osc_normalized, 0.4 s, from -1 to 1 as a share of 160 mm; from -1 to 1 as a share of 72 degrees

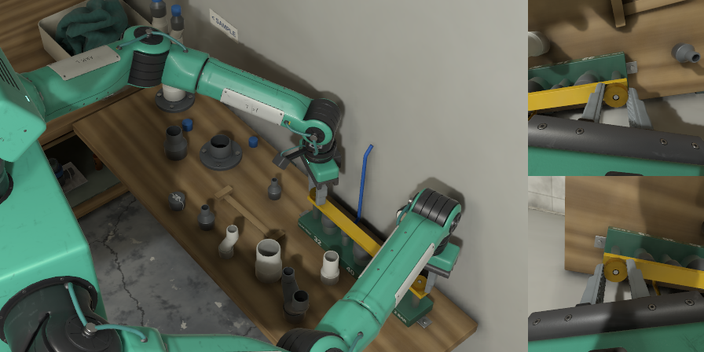R 754 -133 864, 0 1 -100, -54 84 1, 29. L 696 165 863, 0 -1 -100, 16 99 -1, 31. Base. Camera 49 -854 2190, 31 61 -73, 89 -46 -1

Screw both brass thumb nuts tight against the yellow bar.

[-0.001, 0.003, 0.001, -0.006, -0.004, 0.409, 0.21, 0.000, 0.000, 0.000, -0.002, 0.002, 0.408, 0.14, 0.000, 0.000, 0.000]
